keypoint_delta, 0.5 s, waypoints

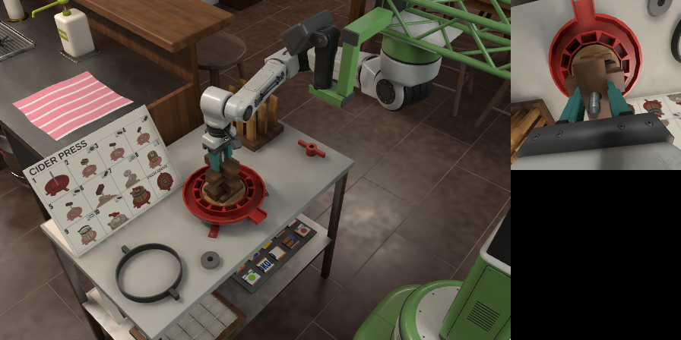R -105 990 1074, 0 100 0, -67 0 -74, 42. Base. Camera 1172, 0 69 72, 100 0 0

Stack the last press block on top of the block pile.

R501500500506501507493501493 B500500500
